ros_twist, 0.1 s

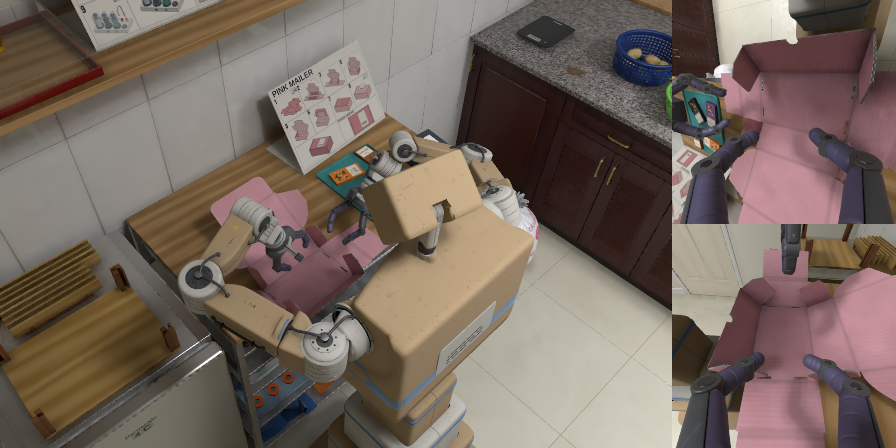R 397 -112 121, -1 78 -62, 100 1 0, 44, tips 0 -31 146, 0 30 146. L 397 45 156, 3 -45 -89, -7 89 -45, 57, tips 0 37 146, 0 -37 146. Base. Camera -455 704 1484, 48 -46 -75, -69 -73 0

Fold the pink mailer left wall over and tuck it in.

right_twist: {linear: {x: 0.006, y: -0.166, z: -0.075}, angular: {x: 0.56, y: 0.01, z: -0.01}}
right_gripper: {position: 0.044}
right_thumb: {thumb_x: 0.000, thumb_y: 0.000, thumb_z: 0.000}
right_index: {index_x: 0.000, index_y: 0.000, index_z: 0.000}
left_twist: {linear: {x: 0.003, y: -0.112, z: -0.177}, angular: {x: 0.06, y: -0.02, z: 0.00}}
left_gripper: {position: 0.057}
left_thumb: {thumb_x: 0.000, thumb_y: 0.000, thumb_z: 0.000}
left_index: {index_x: 0.000, index_y: 0.000, index_z: 0.000}
cmd_vel: {linear: {x: 0.000, y: 0.000}, angular: {z: 0.00}}
